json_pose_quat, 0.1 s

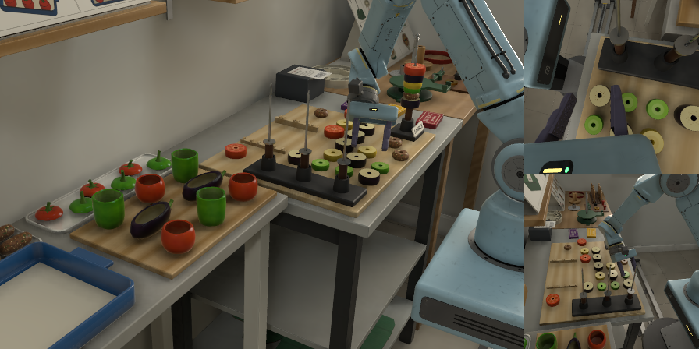R 421 -83 104, -22 68 -70, 94 34 4, 54. Camera -20 1098 636, 45 -78 -45, -86 -51 2
{"arm": {"position": [0.421, -0.083, 0.104], "rotation": [0.307, -0.521, -0.760, -0.237], "gripper": 0.054}}

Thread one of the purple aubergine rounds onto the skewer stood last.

{"arm": {"position": [0.417, -0.088, 0.094], "rotation": [0.290, -0.496, -0.796, -0.189]}}
